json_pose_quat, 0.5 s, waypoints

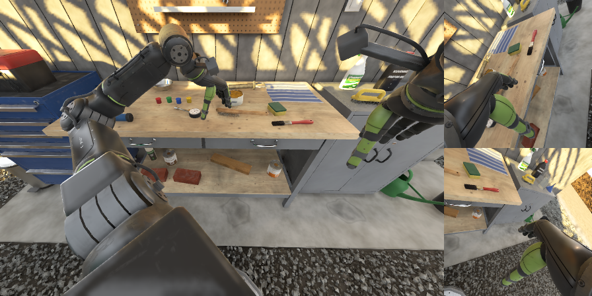R 426 23 1121, 0 0 -100, 100 0 0, 96, tips 15 -12 123, 21 106 124, 4 106 125, -13 107 122, -28 104 102. L 386 405 1063, 0 0 -100, -100 0 0, 96, tips 15 12 123, 21 -106 124, 4 -106 125, -13 -107 122, -28 -104 102. Camera 79 62 1322, 50 52 -69, 72 -70 0
{"right": {"position": [0.426, 0.023, 1.121], "rotation": [0.000, -0.708, -0.707, 0.001], "gripper": 0.096, "thumb": [0.015, -0.012, 0.123], "index": [0.021, 0.106, 0.124], "middle": [0.004, 0.106, 0.125], "ring": [-0.013, 0.107, 0.122], "little": [-0.028, 0.104, 0.102]}, "left": {"position": [0.386, 0.405, 1.063], "rotation": [0.001, 0.707, -0.707, 0.000], "gripper": 0.096, "thumb": [0.015, 0.012, 0.123], "index": [0.021, -0.106, 0.124], "middle": [0.004, -0.106, 0.125], "ring": [-0.013, -0.107, 0.122], "little": [-0.028, -0.104, 0.102]}}

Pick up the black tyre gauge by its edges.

{"right": {"position": [0.425, 0.023, 1.000], "rotation": [0.000, -0.707, -0.707, 0.000]}, "left": {"position": [0.387, 0.406, 1.063]}}
